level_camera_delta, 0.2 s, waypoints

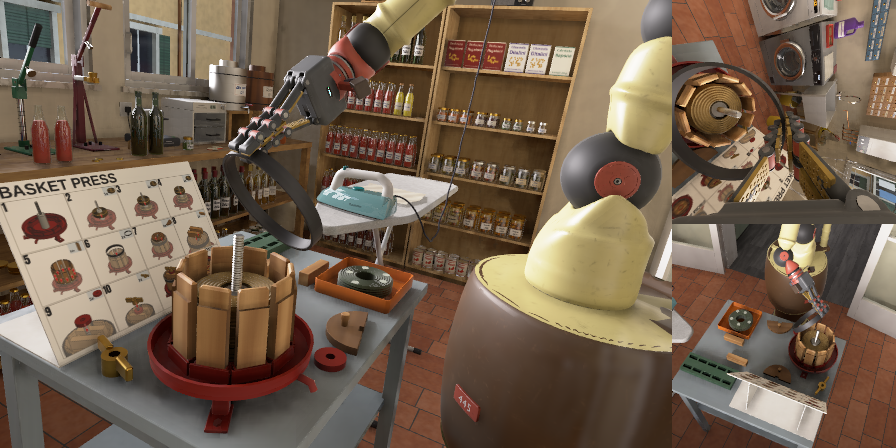R -114 90 633, -57 59 -57, -41 -81 -42, 4. Base. Camera 460, 3 29 96, 99 -11 0

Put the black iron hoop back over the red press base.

R486530487509500491496 B500500500
